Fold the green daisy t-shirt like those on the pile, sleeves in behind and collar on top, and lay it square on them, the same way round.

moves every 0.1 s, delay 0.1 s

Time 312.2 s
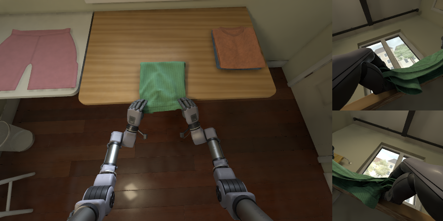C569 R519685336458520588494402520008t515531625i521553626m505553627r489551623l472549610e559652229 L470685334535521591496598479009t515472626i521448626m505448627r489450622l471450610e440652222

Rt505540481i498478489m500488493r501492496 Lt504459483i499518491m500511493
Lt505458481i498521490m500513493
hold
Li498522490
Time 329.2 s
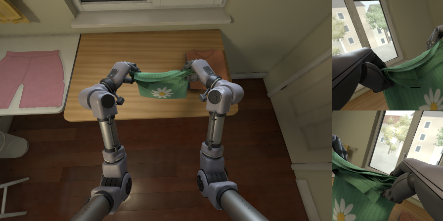C569 R519635347447576537475443579004t515535625i521554626m505553626r489547621l472548610e542647238 L470634344550576542481557420004t515467626i521448626m505448627r489452623l472451609e455648235

B522430501
B522431501
B521434501
B520438501
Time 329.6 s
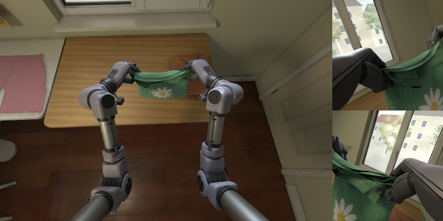C569 R519635347447576537475443578004t515535625i521554626m505553626r489547621l472548610e541647238 L470634344550576542481557420004t515467626i521448626m505448627r489452623l472451609e455648235

B520440501
B518445500
B516449500
B514456500
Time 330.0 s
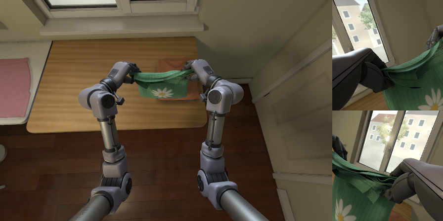C569 R519635347447576537475443579004t515535625i521554626m505553626r489547621l472548610e544647239 L470634344550576542481557420004t515467626i521448626m505448627r489452623l472451609e458648236

B512464501
B509472501
B506480500
B504488500
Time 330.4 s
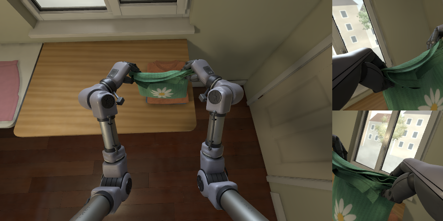C569 R519635347447576537475443578004t515535625i521554626m505553626r489547621l472548610e542647238 L470634345550576542481557420004t515467626i521448626m505448627r489452623l472451609e455648235

hold
hold
hold
hold
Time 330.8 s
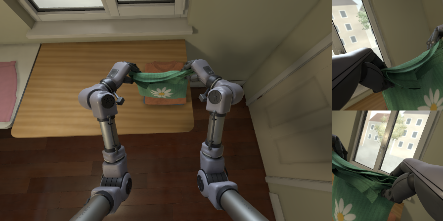C569 R519635347446576537475443579004t515535625i521554626m505553626r489547621l472548610e542647238 L470634344550576542481557420004t515467626i521448626m505448627r489452623l472451609e455648235

hold
hold
hold
hold
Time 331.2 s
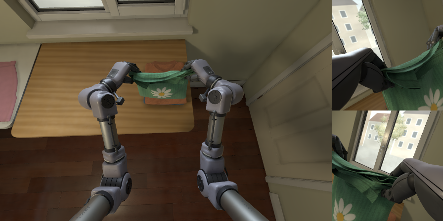C569 R519635347447576537475443579004t515535625i521554626m505553626r489547621l472548610e542647238 L470634344550576542481557420004t515467626i521448626m505448627r489452623l472451609e455648235

hold
R500500500
hold
hold
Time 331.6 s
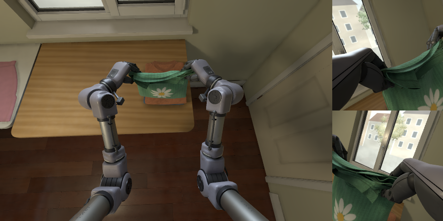C569 R519635347447576537475443579004t515535625i521554626m505553626r489547621l472548610e542647238 L470634344550576542481557420004t515467626i521448626m505448627r489452623l472451609e455648235

hold
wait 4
R501501500499500500500 L501502500498500500500
R502503501497500499500 L502504501497500500500
R503506502495500499500 L503506502495500500500
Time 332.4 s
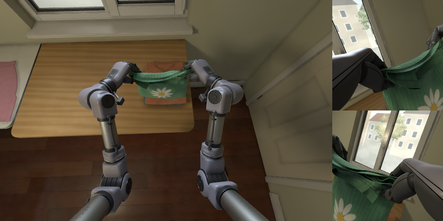C569 R519635347447576537475444579004t515535625i521554626m505553626r489547621l472548610e542647238 L470635344550576542481556420004t515467626i521448626m505448627r489452623l472451609e456648235

R503507502494501499500 L503507502494500500500
R504508502493501498500 L503508502493500500500
R504508502493501498500 L503508502492500500500
R504508502493500498500 L504508502492501500500
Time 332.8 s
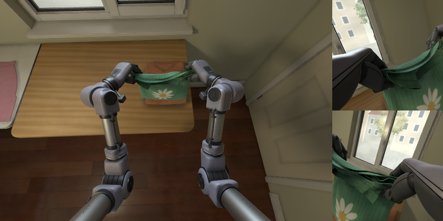C569 R520638347448580531475451583004t515535625i521553626m505553626r489547621l472548610e543647241 L471638345550579535481550415004t515467626i521448626m505448627r489452623l472451609e457647237

R504507502493500499500 L504508502493501499500
R504508502493501499500 L504508502493500500500
R504508502493501498500 L504509502493500500500
R504508502493500498500 L504508502493500500500
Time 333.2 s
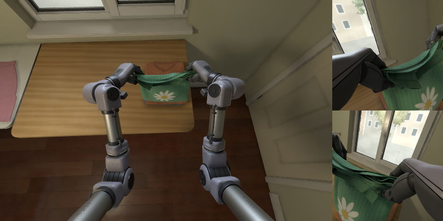C569 R522641348450583524474459587004t515534625i521553626m505553626r489547621l472548610e544646243 L472641345551582527481542411004t515467626i521448626m505448627r489452623l472451609e458645240

R503507503493500499500 L503508502493500500500
R503506502494501499500 L503506502494500500500
R502504501496501499500 L502505502496500500500
R501502500498500499500
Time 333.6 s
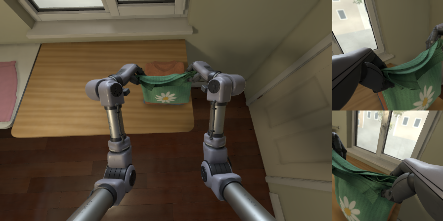C569 R524645348452586515474469592004t515534625i521553626m505553626r489547621l472548610e545644246 L474645346551584518481532407004t514467626i521448626m505448627r489452623l472451609e459644242

L500501500499500500500
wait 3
L500499500
hold
hold
